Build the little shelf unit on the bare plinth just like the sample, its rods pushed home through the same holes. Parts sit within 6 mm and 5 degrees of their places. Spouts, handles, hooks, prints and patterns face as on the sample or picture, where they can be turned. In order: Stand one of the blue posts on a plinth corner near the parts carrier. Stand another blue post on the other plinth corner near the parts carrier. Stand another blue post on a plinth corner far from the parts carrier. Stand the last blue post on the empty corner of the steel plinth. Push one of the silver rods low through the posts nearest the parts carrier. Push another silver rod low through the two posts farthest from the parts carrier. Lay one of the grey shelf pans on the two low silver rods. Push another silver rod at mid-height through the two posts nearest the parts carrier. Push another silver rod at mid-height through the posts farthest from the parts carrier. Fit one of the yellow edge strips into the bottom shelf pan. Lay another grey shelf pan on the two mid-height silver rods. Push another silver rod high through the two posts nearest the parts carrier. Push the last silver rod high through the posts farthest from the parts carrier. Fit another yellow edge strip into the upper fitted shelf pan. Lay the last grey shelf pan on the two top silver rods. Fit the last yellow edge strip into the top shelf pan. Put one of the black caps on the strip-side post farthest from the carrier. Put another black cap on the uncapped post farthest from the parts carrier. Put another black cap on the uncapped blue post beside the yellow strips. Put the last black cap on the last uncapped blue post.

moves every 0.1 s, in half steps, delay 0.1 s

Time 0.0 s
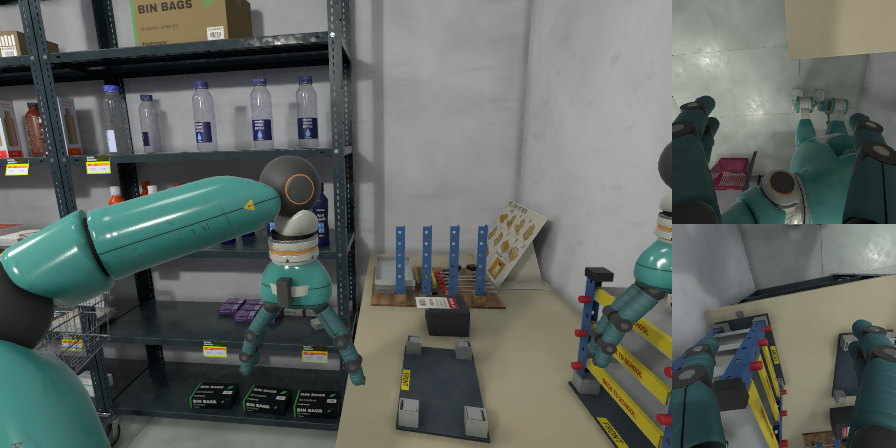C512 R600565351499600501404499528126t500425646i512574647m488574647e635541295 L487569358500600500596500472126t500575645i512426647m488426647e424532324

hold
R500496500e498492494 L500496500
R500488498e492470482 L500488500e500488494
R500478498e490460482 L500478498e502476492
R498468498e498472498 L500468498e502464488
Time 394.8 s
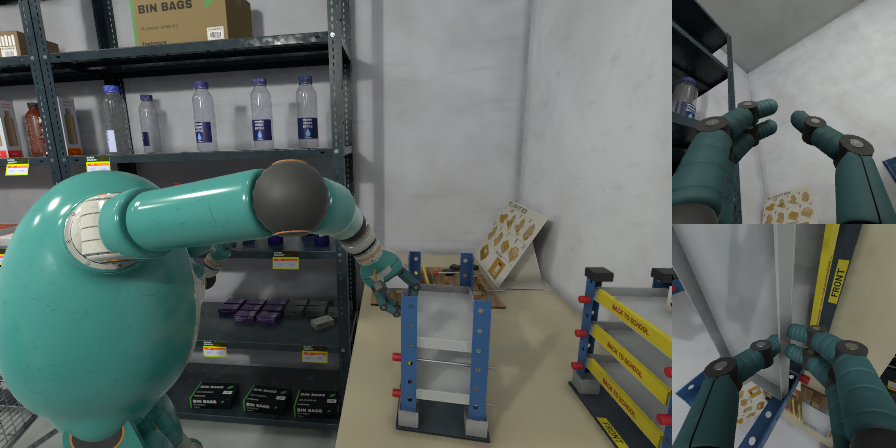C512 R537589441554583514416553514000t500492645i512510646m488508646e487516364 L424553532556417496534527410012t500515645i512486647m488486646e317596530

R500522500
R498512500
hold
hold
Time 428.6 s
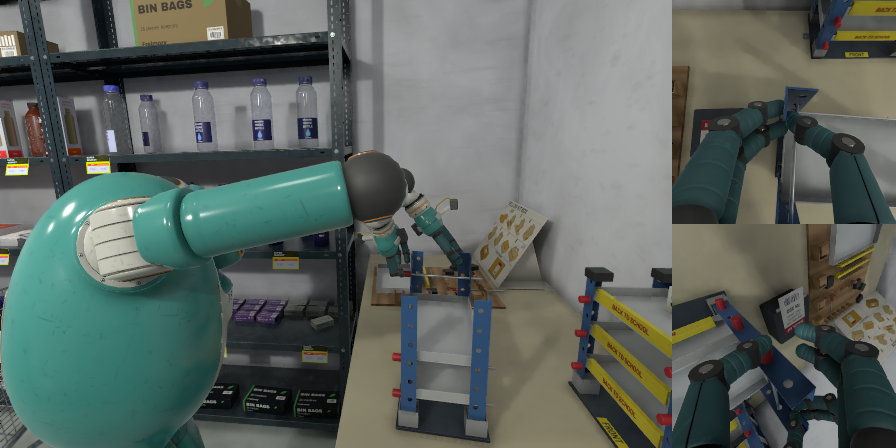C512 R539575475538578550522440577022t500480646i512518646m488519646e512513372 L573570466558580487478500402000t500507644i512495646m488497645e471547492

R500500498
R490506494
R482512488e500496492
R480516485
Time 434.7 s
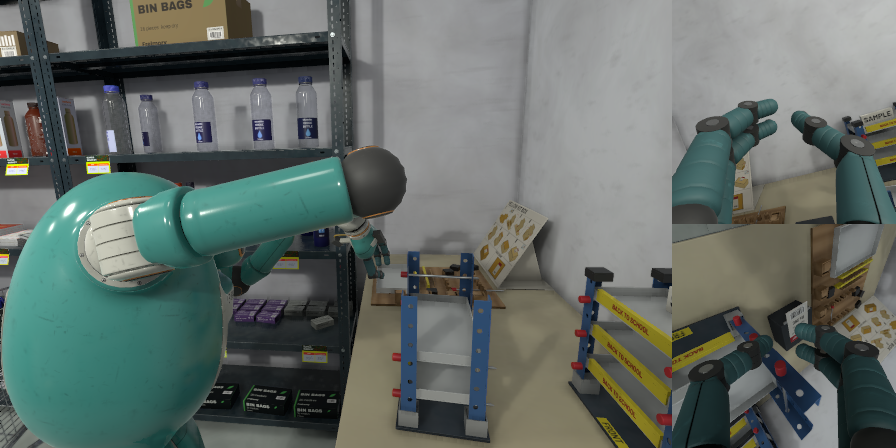C512 R526575473539578549521440577021t500480645i512518646m488519646e512511372 L520526497589456487505537407013t500516645i512486647m488486647e414602519

L375530531499496462500
L377538529499496466500
L379544527499496470500
L381550527497496472500
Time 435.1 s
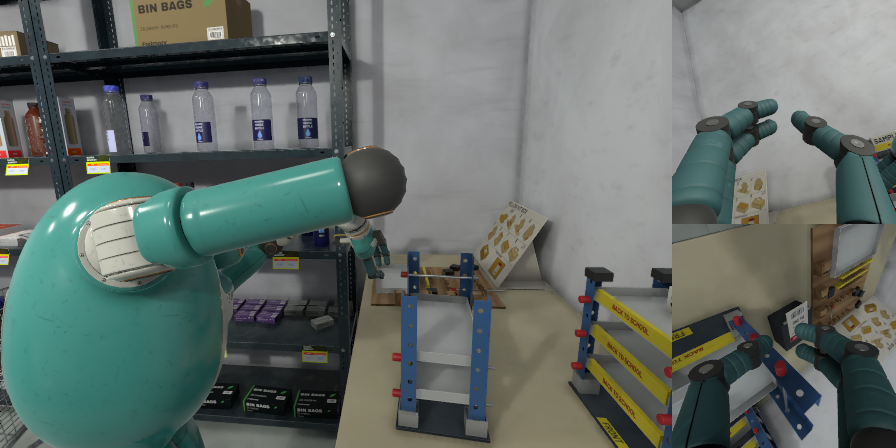C512 R526575473539578549521440577021t500480645i512518646m488519646e512511372 L492533503576435489516535408013t500516645i512486647m488486647e384609513

L385556527497498474500e373498457
L385560525497498474500e379488455
L391560523497498478500e395480457
L403556522497496480500
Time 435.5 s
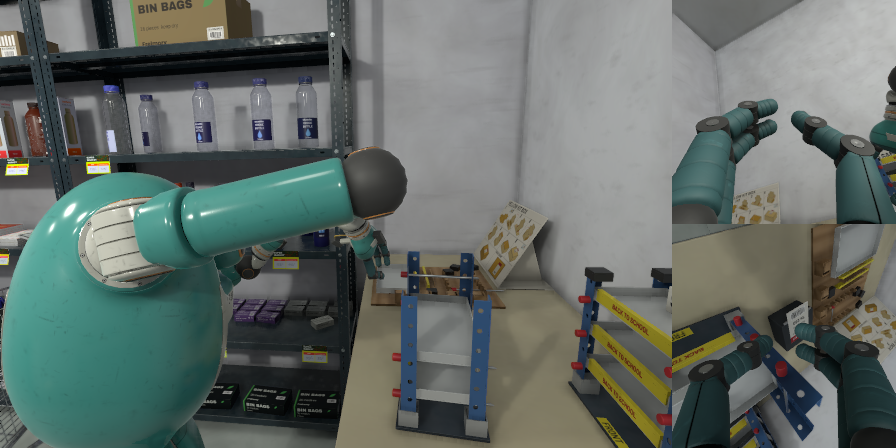C512 R526575474539578549521440577021t500480645i512518646m488519646e512511372 L466544507563423491524530408013t500516645i512486647m488486647e357606504

L420552518500496484500
L444540513500498490500
L466526509498500494500
L486512506
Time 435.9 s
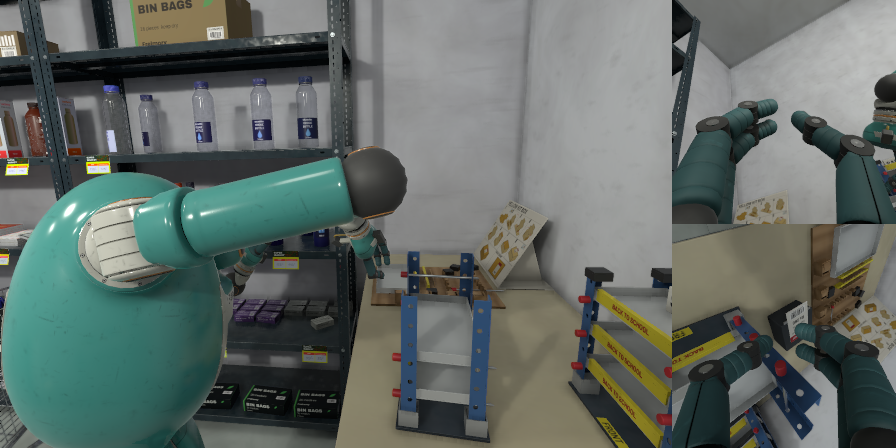C512 R526575473539578549521440577021t500480645i512518646m488519646e512511372 L452552509556418492528528408013t500516645i512486647m488486647e347603499

hold
L502502502
hold
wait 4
R500494486498502500500
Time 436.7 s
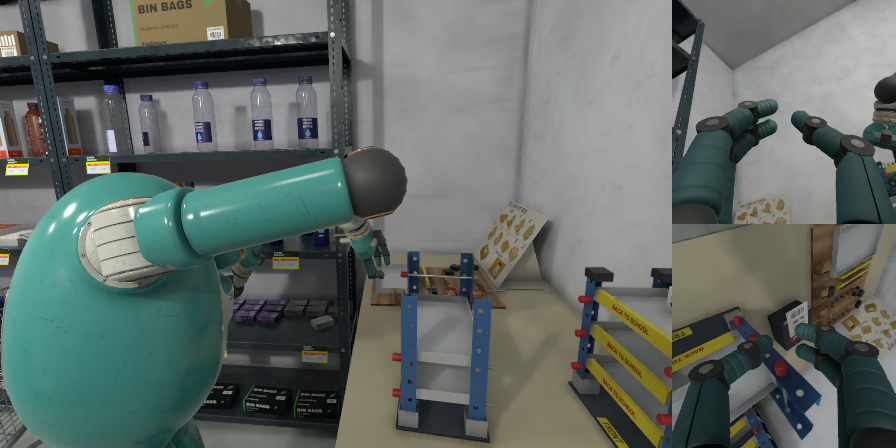C512 R526575473539578549521440577021t500480645i512518646m488519646e512511372 L452552510556417492528527408013t500516645i512486647m488486647e347603499

R497484470496504502500t500504499i500497500m500498500
R497472452494508504500t500501500i500499500m500499500
R496464436494510506500t500504499i500497499m500497499e485462450
R494458424492512508500t500498501i500501501m500500501
